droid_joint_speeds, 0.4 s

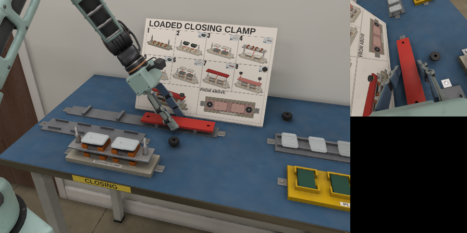R joints -20 45 -2 94 -47 51 -58, 593 16 36, 20 -55 -81, -94 -34 0, 57. Torso joints 318. Base. Camera -45 -455 549, 68 50 -54, 59 -81 0

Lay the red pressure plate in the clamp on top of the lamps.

[0.00, 0.01, 0.00, 0.00, 0.00, 0.00, 0.01, 0.74, 0.000, 0.000, 0.000, 0.000]
